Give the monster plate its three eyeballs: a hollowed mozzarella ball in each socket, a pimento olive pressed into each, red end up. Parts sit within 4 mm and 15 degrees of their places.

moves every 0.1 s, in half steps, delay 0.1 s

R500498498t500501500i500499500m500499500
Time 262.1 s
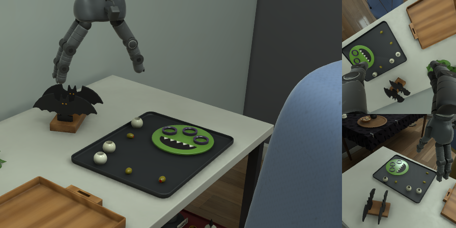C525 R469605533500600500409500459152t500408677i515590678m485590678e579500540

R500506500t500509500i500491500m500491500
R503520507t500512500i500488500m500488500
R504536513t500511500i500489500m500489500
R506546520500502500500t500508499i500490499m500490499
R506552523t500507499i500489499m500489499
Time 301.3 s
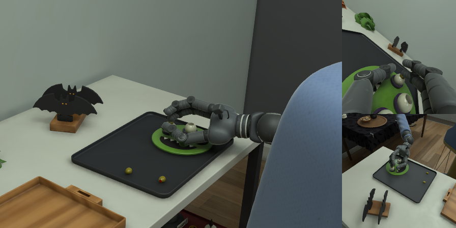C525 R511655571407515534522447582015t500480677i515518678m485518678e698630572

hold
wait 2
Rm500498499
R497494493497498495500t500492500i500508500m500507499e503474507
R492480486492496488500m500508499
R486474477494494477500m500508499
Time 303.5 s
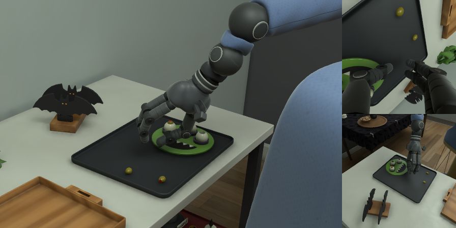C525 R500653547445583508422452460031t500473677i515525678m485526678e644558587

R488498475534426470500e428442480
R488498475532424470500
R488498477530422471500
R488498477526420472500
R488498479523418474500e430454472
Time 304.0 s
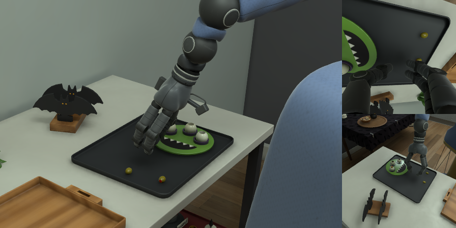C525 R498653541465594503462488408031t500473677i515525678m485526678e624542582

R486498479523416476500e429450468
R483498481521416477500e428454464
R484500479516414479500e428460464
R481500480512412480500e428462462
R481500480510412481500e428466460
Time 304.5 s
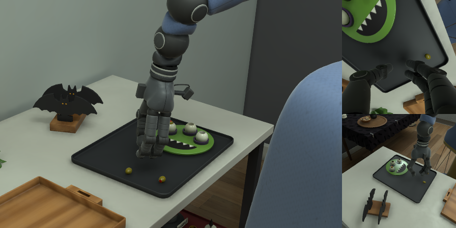C525 R495653536484599500536506407031t500473677i515525678m485526678e606530573

R479502480509410483500e427468456
R478502477507410485500e429470454
R476504477505408487500e432470452
R478506477504414491500e444478461
R482508478501422496500e459484470
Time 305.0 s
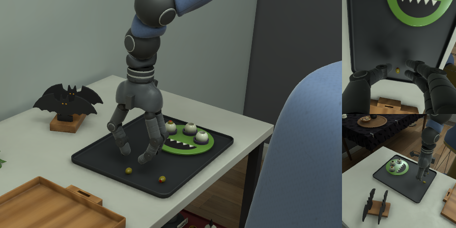C525 R489655530500600499596500470031t500473677i515525678m485526678e584520559

R487510483500438500500e472490478
R490514486500456500500
R494508491500476500500
R497504495500490500500
hold
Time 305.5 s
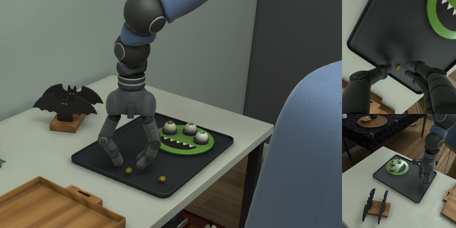C525 R487658528501600499600499505031t500473677i515525678m485526678e580518555

hold
R500506500502502502500t500502500i500498500m500498500
R502514502504502503500t500506500i500495500m500494500
R502518502
R500514500t500506500i500495500m500494500
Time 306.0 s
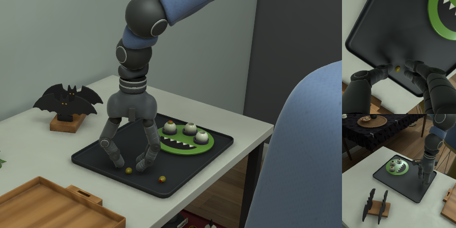C525 R487660529500600500600500505025t500476677i515523678m485523678e580519556

R498508498t500506500i500495500m500494500
R498504498t500506500i500495500m500494500
Rt500506500i500495500m500494500
Rt500506500i500495500m500494500
Rt500506500i500495500m500494500
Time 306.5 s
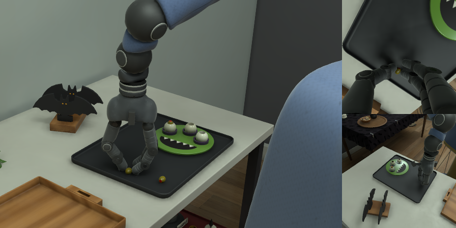C525 R487661529500600501600500504010t500483677i515516678m485514678e579520556

Rt500507499i500495500m500497500
Rt500502499i500495500m500500499
Ri500495500
Rt500505498i500499499m500495498
Rt500508498i500499499m500493499
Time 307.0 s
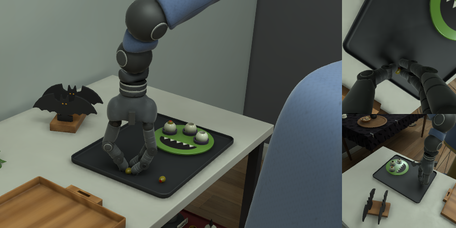C525 R487661529499600501600501504004t500485677i515509678m485514678e579520557

Rm500494499
hold
R500498498500502498500t500506498
R507482503500516498500
R514466513500534498500t500505498m500494498
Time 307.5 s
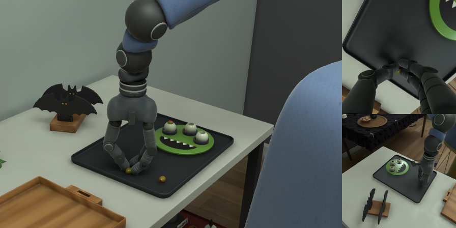C525 R488660529500600501600500500001t500487677i515509677m485513679e580520557

R526462525496560499500
R534472535489580502500e572524550
R537482540481588504500e592542564
R538486538477586504500
R536488535471584501500
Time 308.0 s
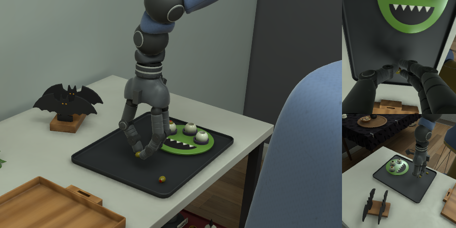C525 R495654537496600492583499444001t500488677i515509677m485513680e594523566

R534488535467580500500
R532490535464580497500
R532490535462576495500e605578549
R530490534459574490500e598578541
R528490534458572488500e595584536
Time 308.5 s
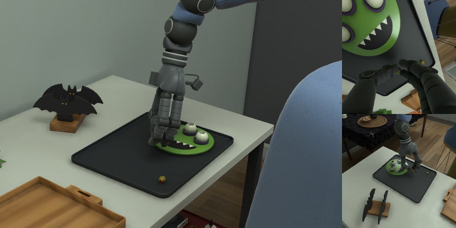C525 R504652546484594469526474407001t500488677i515509677m485513680e622541581

R528492536454568485500e590588531
R528494536452564483500e583588524
R527492538451562480500e578590519
R526492535449558478500e572592516
R525492537446554475500e561586510
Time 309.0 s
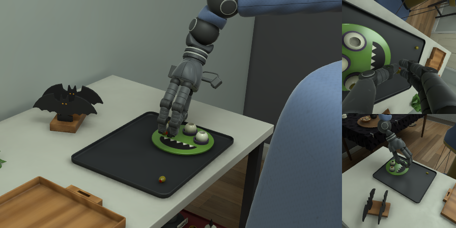C525 R511650555471579446467439428001t500488677i515509677m485513680e645563588

R525494539442550475500e558590507
R525494541442546473500e548590503
R525494541441540470500e538584503
R525496541439536470500e531584498
R524496545439532470500
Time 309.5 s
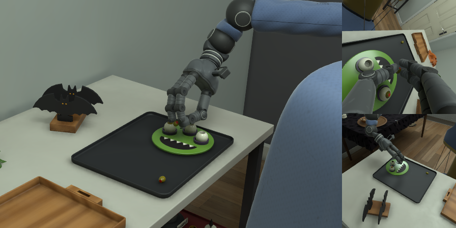C525 R517648565460554426430430487001t500488677i515509677m485513680e659584590

R526500548438524472500t500503499m500492497
R526504548437520476500
R526506544444512485500
R525508539452506495500
R517510528467502504500
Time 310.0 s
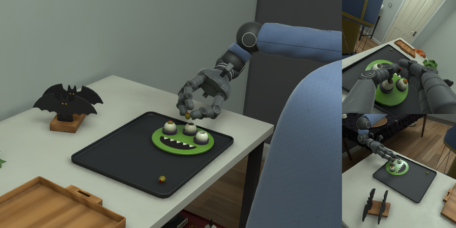C525 R525648578453520414419452533001t500487677i515509677m485513679e664605589

R511512516478500506500
R505506507489498506500m500493497
Ri500501500
R499498496
hold
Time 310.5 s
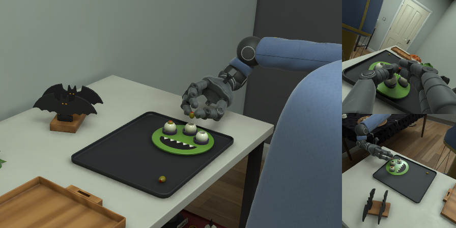C525 R527650582453506412420454540002t500487677i515509677m485513679e662612588

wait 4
R499496496
hold
hold
hold
R497508495500500498500
R497518493498500498500
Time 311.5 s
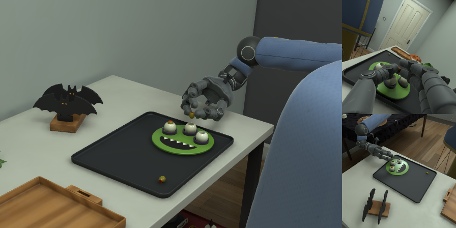C525 R527650582453506412420454540002t500487677i515509677m485513679e662612588

R497522493
R499518496
R499512496
R499506496
R499502496
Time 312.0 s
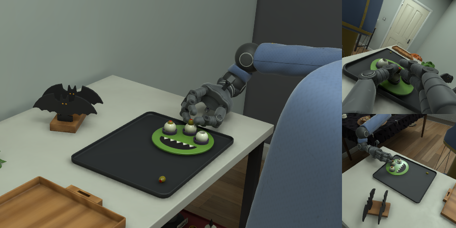C525 R527655581453505412420456540002t500487677i515509677m485513679e661614588

hold
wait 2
Rt500502499m500497499
R498498498500498498500t500501500m500499500
R498496498t500498500i500502500m500501500
Rt500497500i500503500m500502500
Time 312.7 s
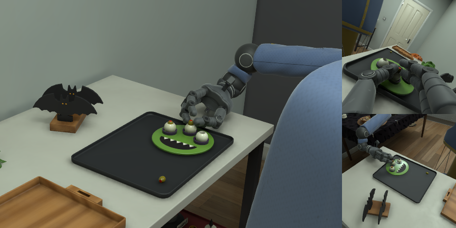C525 R527656581453506412420456540002t500487677i515509677m485514680e661613588

R501488496t500496500i500505500m500504499
R501482496t500494499i500506500m500505499
R499480496m500503499
R499484496t500498499
R498490498i500502501m500499500
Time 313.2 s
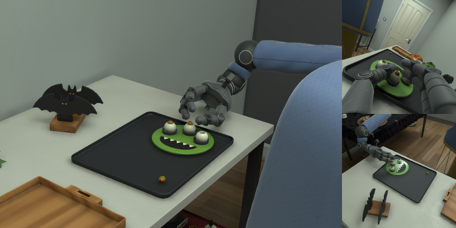C525 R527653581454506412419456539014t500481677i515516677m485518679e661612588

R498494498m500499500
hold
hold
R506498489
R514498482
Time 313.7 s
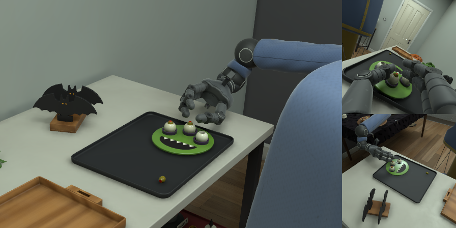C525 R527652581454506412419456539015t500481676i515518678m485518679e661612588

R516500479
R513500484
R506504489
R501508494
R499508496
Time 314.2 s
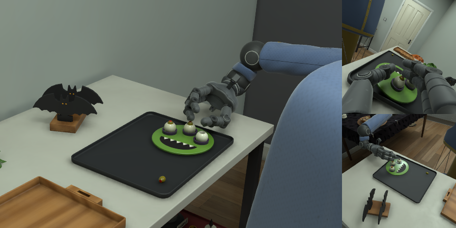C525 R530653577454506412419456540015t500481676i515518678m485518679e666615587

R498504498
Rm500499499
Rm500499499
hold
hold
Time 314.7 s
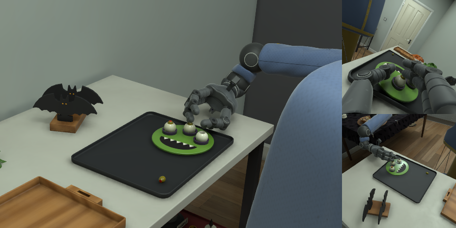C525 R530654577454506412419456539015t500481676i515518678m485518678e665615587

R496484487509500496500t500492500i500508500m500508499
R491468474518500491500m500509499
R482464456532500484500e511448506
R476472443541500477500m500503500e505434507
R476478434546500474500m500500501e497428507
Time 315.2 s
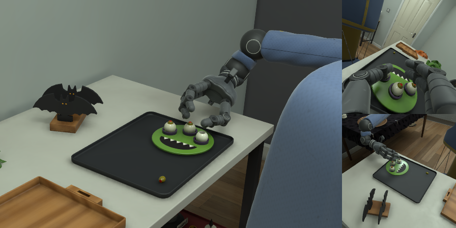C525 R527650571455523414416457532030t500473677i515525678m485527677e667610587

R474482432548500474500e484430507
R472486432548500474500e471426511
R472490432548500474500e458428508
R473492428548502473500e446424508
R471492427548502473500e431420509
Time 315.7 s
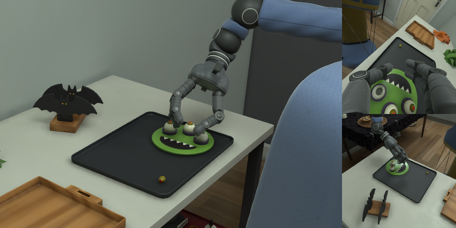C525 R521648555466565433407467516031t500473677i515526678m485526678e662592589

R471496427546500474500e415418506
R470500423546500474500e394416500
R470502423546502474500
R468502421546502474500
R470506421543500476500e353390468
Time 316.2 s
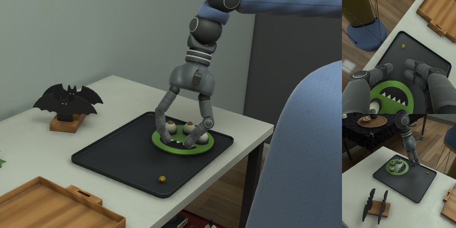C525 R514649537483593466401485508031t500473677i515526678m485526678e638571590

R472510425541500479500e356384454
R473514428536502482500e360392443
R472522423530502483500e359396430
R476526434521502488500e385408429
R484528454e433448455
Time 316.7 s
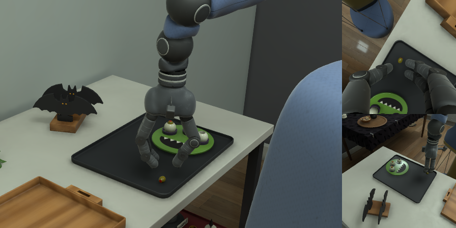C525 R507653519500600498400500507031t500473676i515526678m485526678e600543577

R494522477
hold
R498500498500500500500
hold
R497498495
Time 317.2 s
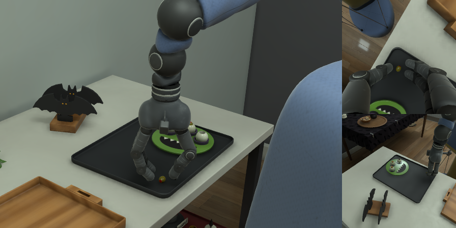C525 R506657515501600500400501507031t500473676i515526678m485526678e590536571

R498504500t500505500i500494500m500494500
R500514502502502502500
R500520502t500505500m500494500
R500518500t500505500i500494500m500494500
R498512498t500505500i500494500m500494500
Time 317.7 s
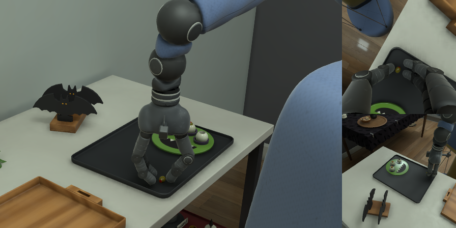C525 R505660515501600501400501508020t500478676i515520678m485520678e590538572

R498506498t500505500i500494500m500494500
R498502498t500505500i500494500m500494500
Rt500505500i500494500m500494500
Rt500505500i500494499m500494499
Rt500499500i500493499m500499499
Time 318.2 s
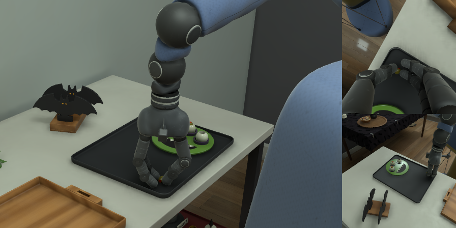C525 R505661515500600501400500508006t500485677i515514679m485513679e589539572

Rt500502499i500498499m500497499
R500500498500500500500t500504498i500498499m500494498
hold
hold
R506478509500506500500
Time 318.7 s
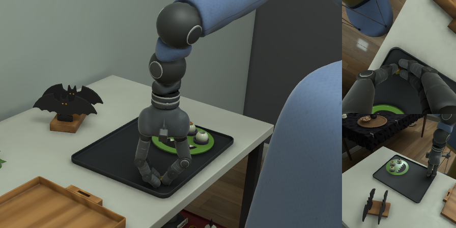C525 R505662515500600501400500508002t500486676i515508677m485513679e590540572

R512458523500510502500m500495498e546474507
R521454539493516513500e594474520
R527466548488520522500e633504540
R532474555485522528500e657534550
R529480552482520531500t500502500i500501500e666556550
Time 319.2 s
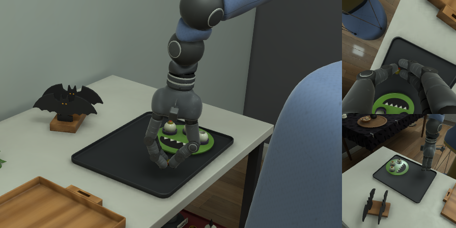C525 R511653526486599495403488523002t500486676i515508677m485512679e615538579

R526484546482516531500
R527486542480516531500t500502499m500496499
R527488542478514532500
R527488542477514534500
R526490544477514534500e663594501
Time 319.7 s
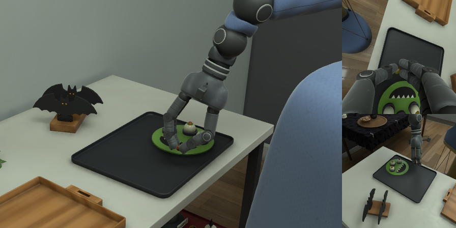C525 R516650536461590482413469538003t500485676i515509677m485512679e648552586

R528492544475514534500e659594488
R530492546472512538500t500504499i500499500m500495498e659606475
R531494549470512541500e658614463
R533496553467510543500
R533498553465508542500
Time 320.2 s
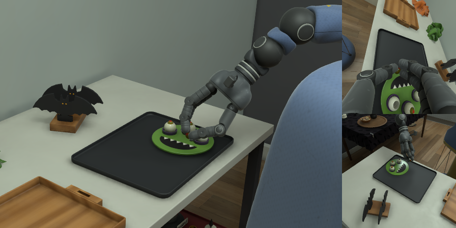C525 R524648549432567470431455557002t500486677i515509677m485512679e688577582

R532500555465508544500
R533502553465506546500
R531506549469504545500e570582454
R526508544474502542500
R522510535479500537500
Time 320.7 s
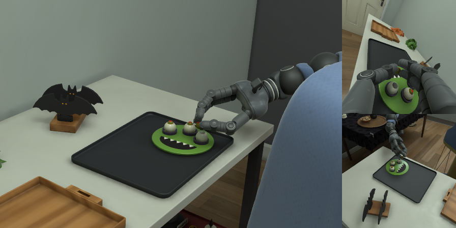C525 R532648564411523460454452575002t500486677i515508677m485512679e715604568

R516514525484500530500
R509512516490500520500
R503508505
R498502498t500502499m500496498
hold
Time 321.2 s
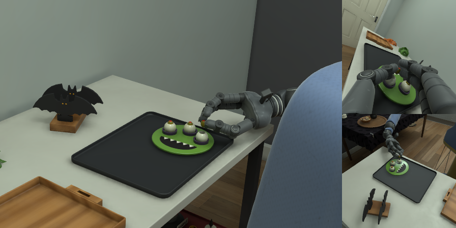C525 R535650568409506459461452579002t500486677i515508677m485512679e717612565

hold
R499510496498500500500
R499520496t500503499m500496499
R499524496498500500500
R498520498
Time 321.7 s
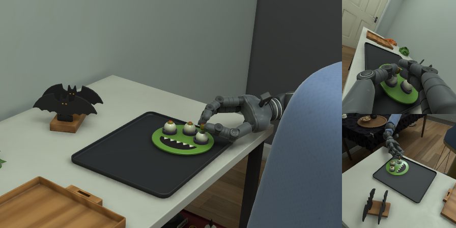C525 R535653567409506459461453579002t500486677i515508677m485512679e717614565

R498514498
R498508498
hold
hold
hold
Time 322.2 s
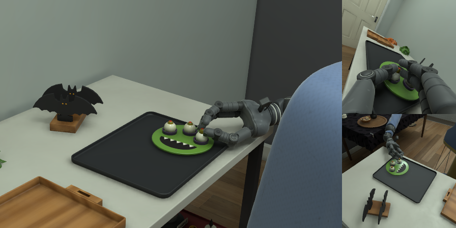C525 R535656567409506459461453579002t500486676i515508677m485513679e716616566

Rt500501500m500498499
R498498498500500498500t500499500m500499500
Rt500498500i500502500m500502500
R498496498t500497500i500503500m500503500
R498488498t500496500i500505500m500504500
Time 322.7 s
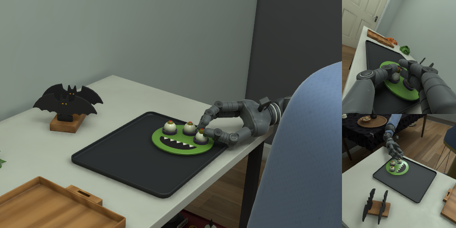C525 R535656567409506459461454579004t500485676i515509677m485514679e716615566

R498482498t500495500i500505500m500504500
R498480498t500497500i500505500m500504499
R500482498t500499500i500504500m500502499
Ri500503501m500500499
Ri500502501
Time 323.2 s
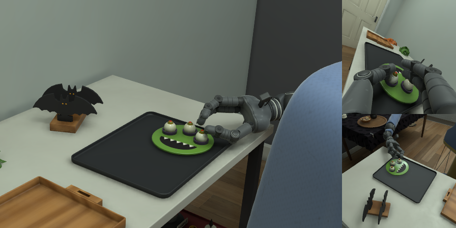C525 R535652567409506459461454579014t500480677i515515677m485519678e717614565

hold
Ri500501500
R499498496
R501498486e502496498
R503498474e507496495
R503500472e509500494
R503502476e509504494
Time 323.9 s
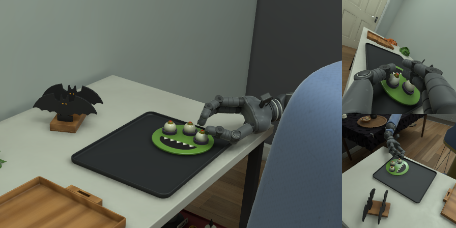C525 R535652565409506459461454579015t500481677i515517678m485518678e717613565

R500506488e505504497
R499508494
R499508496
R498504498
R498502498m500499500
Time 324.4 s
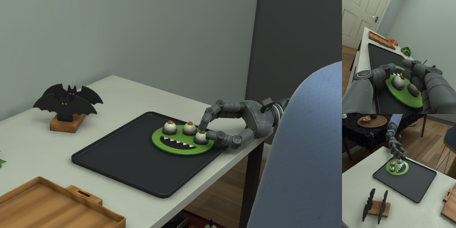C525 R535654562409506459461454579015t500481677i515517678m485518678e718614565

Rm500498500
hold
hold
R500476500501500496500t500492500i500509500m500507499
R501454504502500490500t500483500i500517500m500518499
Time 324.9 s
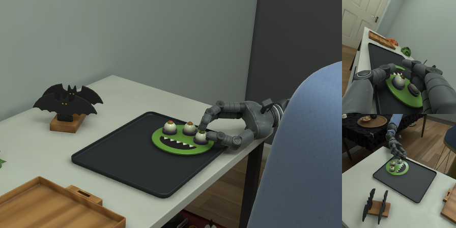C525 R535654562409506459461454579016t500480677i515518678m485519679e718614565

R503442517505500476500t500476500i500525500m500526499e510460500
R507444530506500460500t500473500i500527500m500528500e501454506
R508444542505504450500t500474500i500527500m500525500e492456511
R510446543504506448500i500518500e473460523
R508450542503508452500
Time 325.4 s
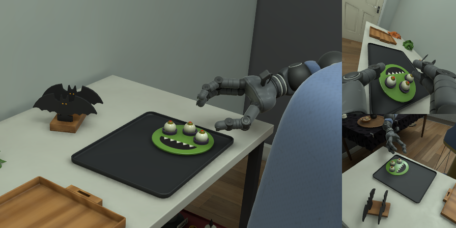C525 R537643568413529460451462579078t500449677i515549678m485550678e718605566

R507458538500508457500
R506474532498508469500
R506488523496506479500
R504496513
R500496502499502496500
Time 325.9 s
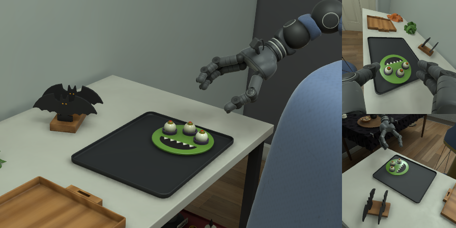C525 R540635579424555465447481583096t500440677i515558678m485558678e710594572

hold
hold
R498498498
hold
hold
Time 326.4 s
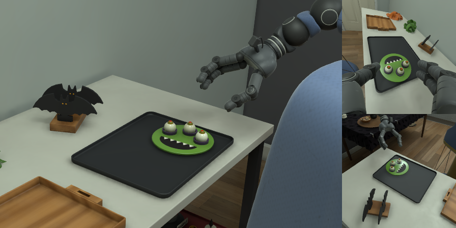C525 R540635579425556465448481583096t500440677i515558678m485558678e710594572

hold
hold
hold
hold
hold
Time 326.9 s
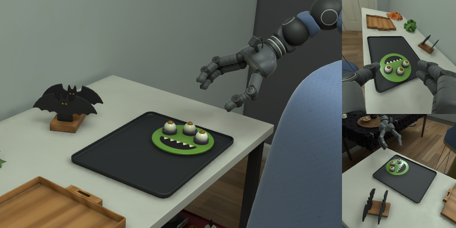C525 R540635579425556465448481583096t500440677i515558678m485558678e710594572

done
